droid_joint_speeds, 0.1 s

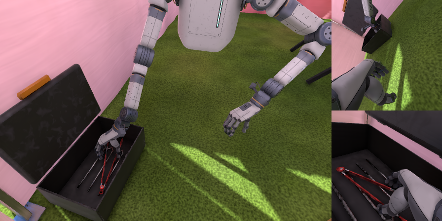R joints 27 13 -27 28 -26 -36 120, 493 -318 34, 29 11 -95, 33 -94 0, 62, tips 15 8 124, 21 86 125, 4 85 125, -13 86 122, -28 88 109. L joints -2 68 -50 110 58 -17 -42, 298 208 158, 25 8 -97, -35 94 -1, 57, tips 15 -10 124, 21 -83 125, 4 -83 126, -12 -83 122, -28 -85 109. Torso joints 20. Camera 905 53 760, -72 -19 -67, -26 96 1

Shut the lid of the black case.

[-0.17, 0.10, 0.06, 0.45, 0.16, -0.22, -0.22, 0.35, 0.000, 0.000, 0.000, 0.000, 0.000, 0.000, 0.000, 0.000, 0.000, 0.000, 0.000, 0.000, 0.000, 0.000, 0.000, 0.00, 0.00, 0.00, 0.00, 0.00, 0.00, 0.00, 0.40, 0.000, 0.000, 0.000, 0.000, 0.000, 0.000, 0.000, 0.000, 0.000, 0.000, 0.000, 0.000, 0.000, 0.000, 0.000, 0.000]
